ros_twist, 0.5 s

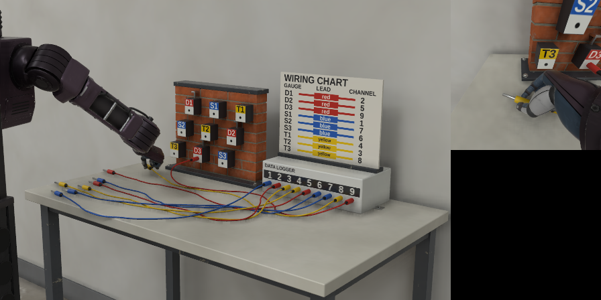R 632 -134 27, 38 46 -81, 75 -66 -3, 3, tips 13 28 104, 13 50 105, 6 38 55, -9 35 49, -18 34 45. Base. Camera -1294 -1157 561, 91 35 -22, 36 -93 0

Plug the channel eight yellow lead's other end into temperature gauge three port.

twist: {linear: {x: -0.049, y: -0.010, z: 0.079}, angular: {x: 0.71, y: 0.21, z: -0.67}}
gripper: {position: 0.000}
thumb: {thumb_x: 0.000, thumb_y: 0.009, thumb_z: -0.004}
index: {index_x: 0.002, index_y: -0.009, index_z: -0.003}
middle: {middle_x: 0.000, middle_y: 0.000, middle_z: 0.000}
ring: {ring_x: 0.000, ring_y: 0.002, ring_z: -0.002}
little: {little_x: -0.001, little_y: 0.002, little_z: -0.004}
cmd_vel: {linear: {x: 0.000, y: 0.000}, angular: {z: 0.000}}
